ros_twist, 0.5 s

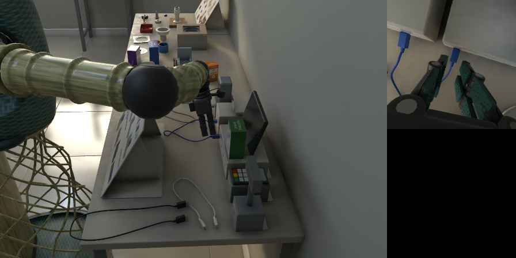R 715 -160 78, 19 -3 -98, -19 -98 -1, 25. Base. Camera 393 -1217 853, 20 79 -58, 97 -24 1

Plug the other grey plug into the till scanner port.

twist: {linear: {x: -0.037, y: 0.109, z: 0.133}, angular: {x: 0.20, y: 0.02, z: -0.63}}
gripper: {position: 0.054}
cmd_vel: {linear: {x: 0.000, y: 0.000}, angular: {z: 0.000}}
